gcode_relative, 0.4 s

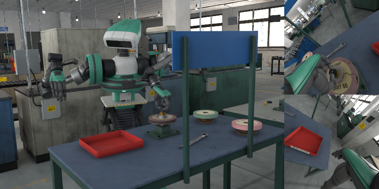R 373 -417 232, 0 1 -100, 100 1 0, 96, tips 15 -12 123, 21 106 124, 4 106 125, -13 107 122, -28 104 102. L 497 78 130, 0 -1 -100, -88 -48 1, 6, tips 17 -32 106, 19 -62 108, 7 -45 62, -10 -42 56, -22 -42 51. Base. Camera 1863 -479 475, -94 31 -17, 32 95 -4

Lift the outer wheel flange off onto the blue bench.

T2 G91 G1 X-2.0 Y-1.3 Z-0.4 A0.4 B-0.4 C49.0 S0.0
T2 M100 (ring) -0.3 -1.2 -0.2
